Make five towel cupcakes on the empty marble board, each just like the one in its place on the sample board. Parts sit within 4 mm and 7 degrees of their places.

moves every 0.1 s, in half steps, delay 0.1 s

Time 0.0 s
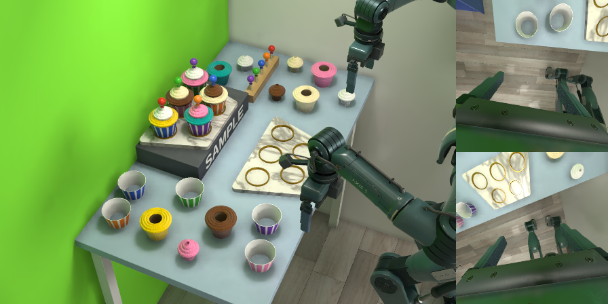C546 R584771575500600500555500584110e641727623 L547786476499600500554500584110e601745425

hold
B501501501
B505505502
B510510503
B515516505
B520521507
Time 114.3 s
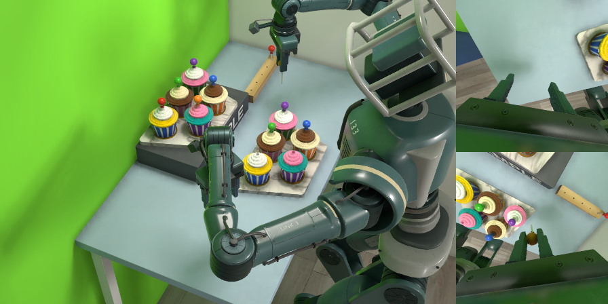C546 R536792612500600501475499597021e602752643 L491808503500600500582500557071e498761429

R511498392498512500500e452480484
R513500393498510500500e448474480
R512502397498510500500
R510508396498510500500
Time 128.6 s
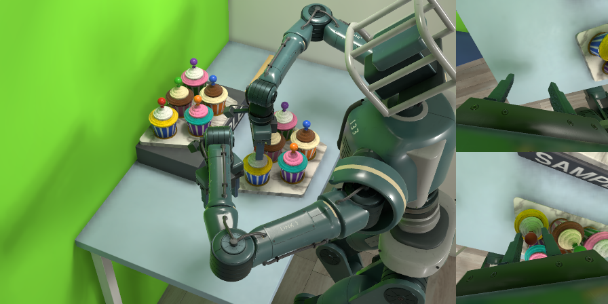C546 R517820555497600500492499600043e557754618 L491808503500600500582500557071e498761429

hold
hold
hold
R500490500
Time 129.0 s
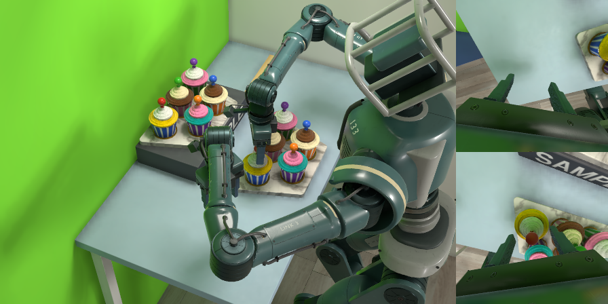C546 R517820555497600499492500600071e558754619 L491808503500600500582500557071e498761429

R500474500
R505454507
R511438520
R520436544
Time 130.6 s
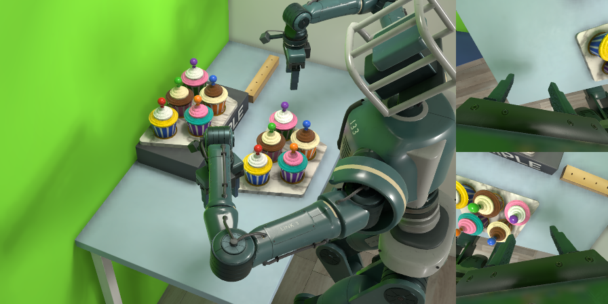C546 R544801614499600499491501600071e613754645 L491808503500600500582500557071e498761429

R544516596
R538520581502500498500
R529522559
R515518535
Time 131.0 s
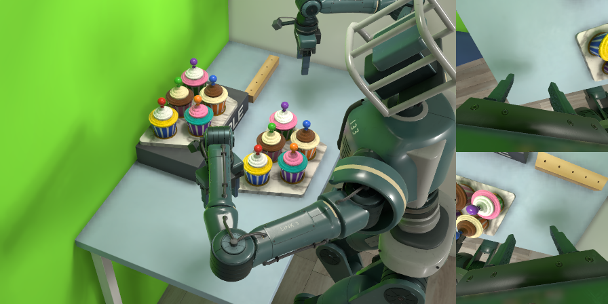C546 R553804633499600499492501600071e628759644 L491808503500600500582500557071e498761429

R504514513
R500510502
hold
hold
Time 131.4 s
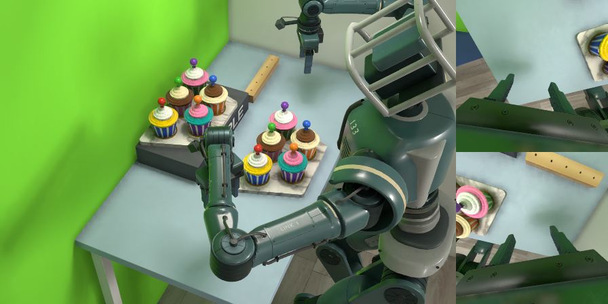C546 R556808639500600500491500600071e631760644 L491808503500600500582500557071e498761429

hold
hold
hold
hold
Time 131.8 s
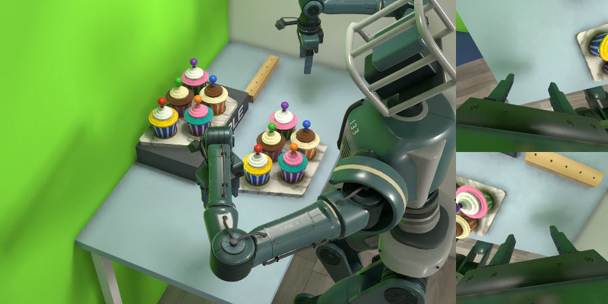C546 R556808639500600500491500600071e631760644 L491808503500600500582500557071e498761429

hold
hold
hold
hold
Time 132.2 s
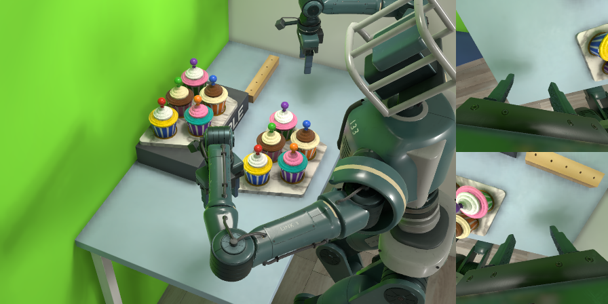C546 R556808639500600500491500600071e631760644 L491808503500600500582500557071e498761429

done
